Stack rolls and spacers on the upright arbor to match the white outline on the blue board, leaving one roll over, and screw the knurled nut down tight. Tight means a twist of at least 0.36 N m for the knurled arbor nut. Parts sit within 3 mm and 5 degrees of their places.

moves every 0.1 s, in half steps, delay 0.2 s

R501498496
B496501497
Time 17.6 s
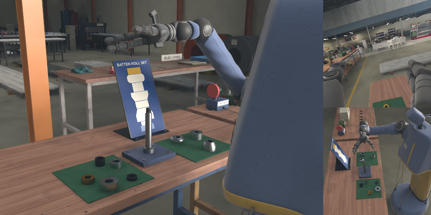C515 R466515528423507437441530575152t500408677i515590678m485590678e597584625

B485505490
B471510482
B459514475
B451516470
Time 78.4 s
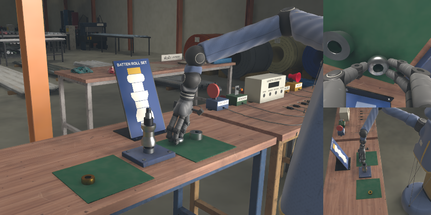C515 R515623588480598506452496413047t500465676i515536678m485533677e631500601

R498478496
R496462495
R496448491
R492432483
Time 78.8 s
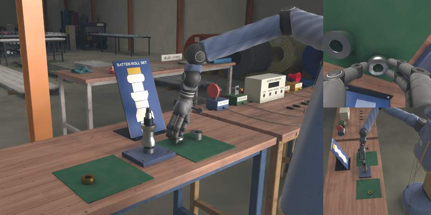C515 R515619587480598506452496413047t500465676i515536678m485533677e632498601

R483418475e489460491
R476410463501502498500
R470410455501504498500
R465412451e466442483
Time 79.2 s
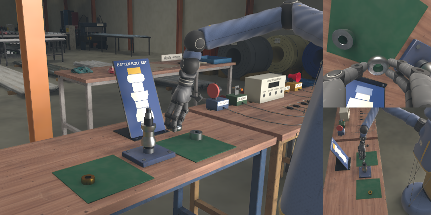C515 R512603582480598506451496413047t500465676i515536678m485533677e630490599

R464416449500504500500e459440479
R462416445500504500500e459446479
R460418444500504500500e456456479
R457422442e451458476
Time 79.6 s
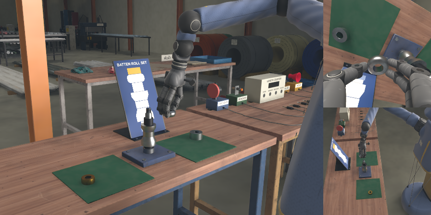C515 R504585571480598507449496414047t500465676i515536678m485533677e621477595

R454430438498502499500e443460473
R454448438498504499500e444468476
R454466442e445478479
R462482452
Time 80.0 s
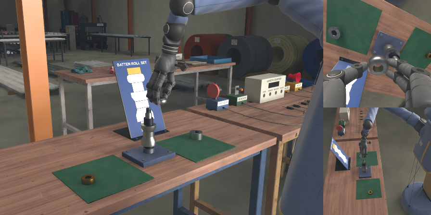C515 R494571559481598507446496416047t500465676i515536678m485533677e609467589

R470490462
R479496473
R487496480
R492496486
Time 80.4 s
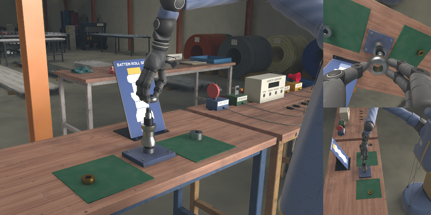C515 R487569550481598507446496416047t500465676i515536678m485533677e600465586

hold
hold
hold
R501504498501500503500
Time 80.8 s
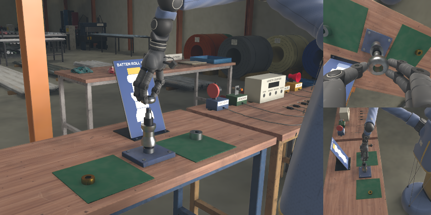C515 R485569549481598507446496416047t500465676i515536678m485533677e599465585

R501512498
R504518498501500503500
R502520497501500503500
R501522498e502516508
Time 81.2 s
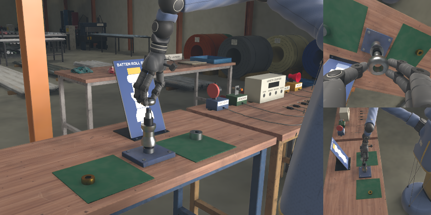C515 R486572549480598507446495416047t500465676i515536678m485533677e600468586

R502524497e498514506
R500524496e498516506
R499524497e497522508
R499518497e498516506
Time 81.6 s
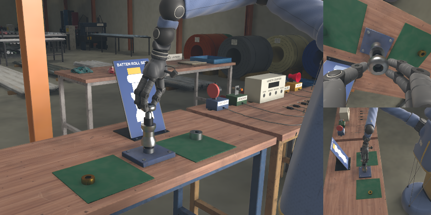C515 R486579549479597507446495416047t500465676i515536678m485533677e599470587

R502516497
R500512496
R499510497
hold
